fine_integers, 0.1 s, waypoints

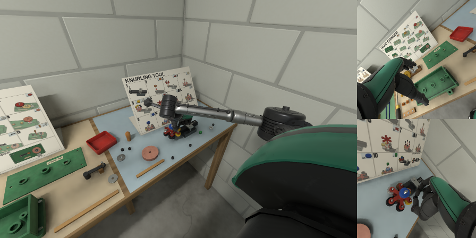R 468 -363 947, 3 -7 -100, 42 -91 8, 1, tips 17 34 107, 20 56 108, 7 45 63, -10 43 56, -22 42 51. L 439 264 1102, 0 0 -100, -100 0 0, 96, tips 15 12 123, 21 -106 124, 4 -106 125, -13 -107 122, -28 -104 102. Base. Head -38 34. Camera 101 -54 1368, 61 -50 -61, -61 -79 4
46843,-36339,94742,29937,6529,143,147,1721,3415,10668,1963,5613,10832,665,4511,6292,-991,4296,5614,-2204,4212,5121,43924,26372,110192,22212,-22202,-10,9600,1511,1202,12308,2107,-10567,12423,402,-10621,12530,-1250,-10690,12154,-2810,-10438,10221,0,0,0,-6572,5978

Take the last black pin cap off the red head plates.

45939,-36387,95109,29926,6507,188,133,1921,4715,9868,2063,4413,10032,667,4520,6294,-999,4314,5589,-2162,4184,5164,43915,26383,110217,22214,-22204,-4,9600,1511,1202,12308,2107,-10567,12423,402,-10621,12530,-1250,-10690,12154,-2810,-10438,10221,0,-12,-3,-6544,5971
